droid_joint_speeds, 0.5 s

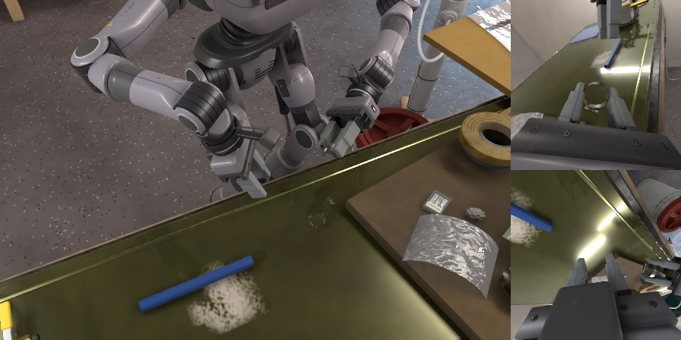R joints 43 71 -31 90 -88 84 -25, 472 -430 149, 27 33 -90, -60 79 12, 33. L joints 60 -6 -78 62 -90 17 -68, 491 -250 126, 24 -93 -27, -84 -6 -53, 37. Torso joints 350. Camera 853 -781 783, -49 44 -76, 67 74 0

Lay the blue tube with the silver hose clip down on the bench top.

[0.37, -0.18, -0.23, -0.49, -0.44, 0.39, -0.80, 0.55, -0.19, 0.11, 0.18, 0.14, 0.25, 0.04, -0.28, 0.71, 0.000]
